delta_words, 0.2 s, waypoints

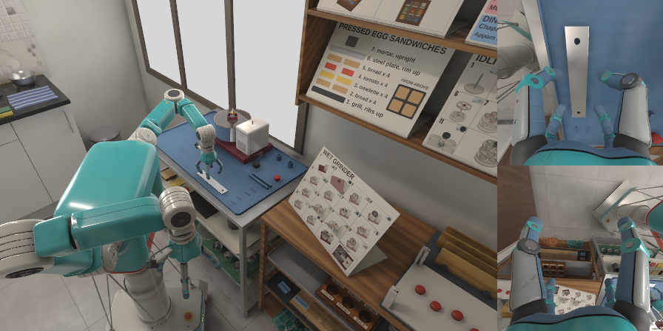R -149 699 463, 0 100 0, -5 0 100, 126, tips 0 -73 123, 72 0 123, 0 72 123, -72 0 123. L -184 971 1163, 1 100 0, 6 0 100, 69, tips 0 41 123, 42 0 123, 0 -42 123, -42 0 123. Base. Camera 1035, 0 63 78, 100 0 0

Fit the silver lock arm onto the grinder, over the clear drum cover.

R right 0i500500500r500500500 L left 2 down 6 near 5 tipaway 0 open 1t500500500i500500500m500500500r500500500 B500500500
